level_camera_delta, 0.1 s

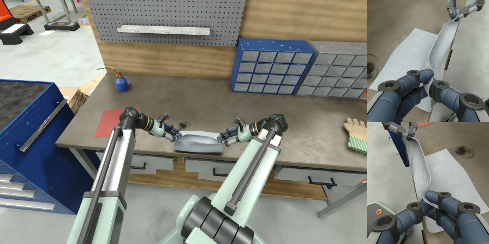R 173 652 510, -74 64 19, 32 9 94, 0, tips 0 -4 145, 12 4 147, -12 1 147. L -27 652 532, 76 64 12, 23 -9 -97, 0, tips 0 3 144, 12 0 146, -12 1 146. Camera 1549, 0 72 69, 100 0 0

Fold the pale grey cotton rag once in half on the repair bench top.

R502507519481516505500t500529480i500475486m500476485 L501506520481479496500t500474482i500523486m500520488
